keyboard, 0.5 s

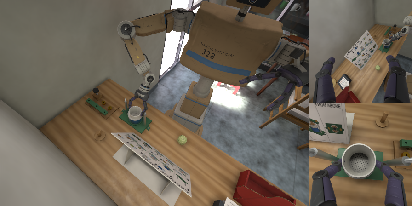R -50 799 515, -30 82 -48, -85 0 53, 72, tips 0 -49 146, 0 40 146. L 373 343 315, -78 58 -22, -8 26 96, 126, tips 0 75 146, 0 -74 147. Base. Camera 902, 7 81 59, 100 -9 0

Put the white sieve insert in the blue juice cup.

R> a1 f1 s1 z14 thumb 0 -24 1 index 0 31 3
